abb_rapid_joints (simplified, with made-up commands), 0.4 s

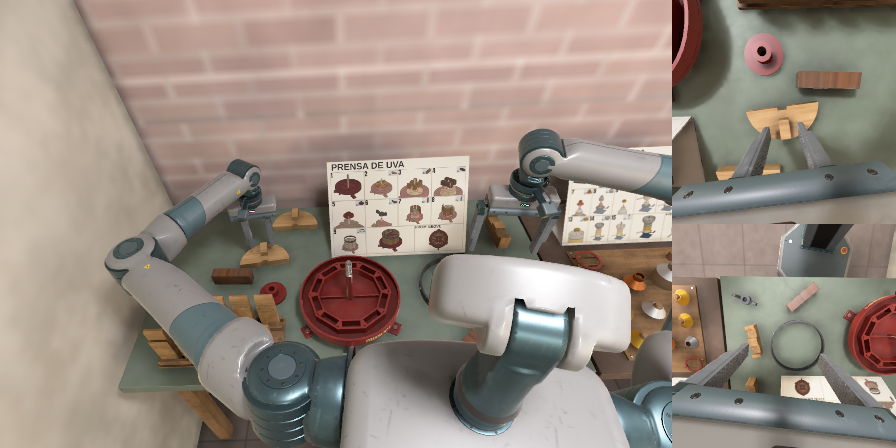R joints 103 40 -86 119 104 -95 80, 499 -164 249, 0 0 -100, 0 100 0, 128. L joints 78 61 -80 88 -96 89 -139, 618 480 75, -1 0 -100, -26 97 1, 50. Torso joints 655. Base. Camera -113 122 925, 69 12 -71, 12 -99 -5
T_ROB_R: MoveAbsJ [102.7,39.9,-86.4,119.4,104.2,-95.3,80.5], v10, fine, tool0;
T_ROB_R: g_MoveTo 128.0;
T_ROB_L: MoveAbsJ [77.6,61.0,-80.2,87.8,-96.1,89.1,-138.9], v10, fine, tool0;
T_ROB_L: g_MoveTo 49.6;
Set_torso [654.9];
Set_base [0.0,0.0,0.0];

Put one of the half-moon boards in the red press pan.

T_ROB_L: MoveAbsJ [74.4,60.8,-80.7,87.0,-97.3,85.2,-139.4], v80, fine, tool0;
